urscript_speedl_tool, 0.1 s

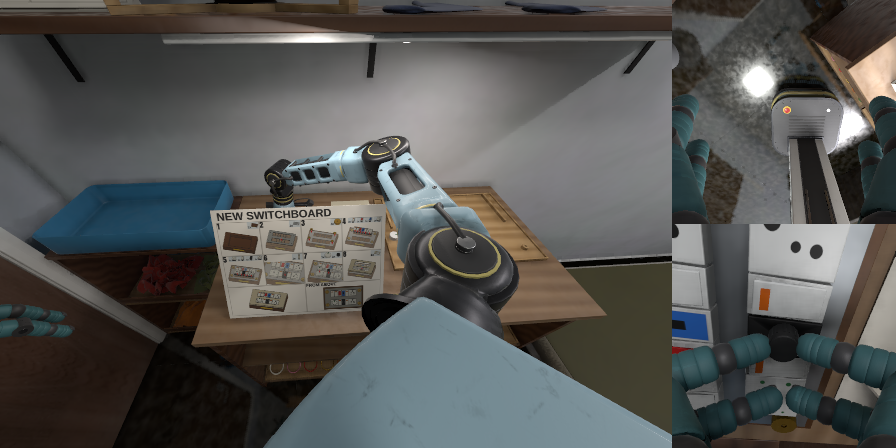R -168 568 519, -8 100 -2, 19 0 -98, 13, tips 19 -15 109, 19 14 109, -19 9 106, -19 -9 106. L -464 353 76, 0 100 0, 58 0 81, 112, tips 19 66 131, 19 -66 131, -19 -66 131, -19 66 131. Base. Head -54 46. Camera 624, 0 72 70, 100 0 0

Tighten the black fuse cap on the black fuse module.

speedl(in_tool([0.000, 0.000, 0.000, 0.00, 0.00, 0.00]), a=5) # right
rq_move(255) # right
set_thumb([0.000, 0.000, 0.000]) # right
set_index([0.000, 0.000, 0.000]) # right
set_middle([0.000, 0.000, 0.000]) # right
set_ring([0.000, 0.000, 0.000]) # right
speedl(in_tool([0.000, 0.000, 0.000, 0.00, 0.00, 0.00]), a=5) # left
rq_move(0) # left
set_thumb([0.000, 0.000, 0.000]) # left
set_index([0.000, 0.000, 0.000]) # left
set_middle([0.000, 0.000, 0.000]) # left
set_ring([0.000, 0.000, 0.000]) # left
set_base([0.000, 0.000, 0.00])
set_head([0.00, 0.00])
